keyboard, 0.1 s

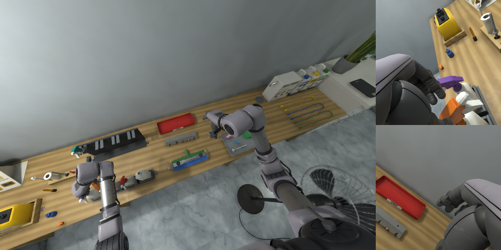R 114 565 299, 0 100 0, -35 0 94, 96, tips 15 -12 123, 26 105 124, 5 106 125, -16 106 122, -40 102 103. L -531 762 43, 0 100 0, 86 0 51, 29, tips 15 -24 124, 22 -69 126, 5 -68 125, -11 -40 66, -27 -38 59. Base. Camera 1040, 0 88 48, 100 0 0

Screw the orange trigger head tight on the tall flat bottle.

L> f7 q1 x9 index 0 2 0 middle 0 1 0
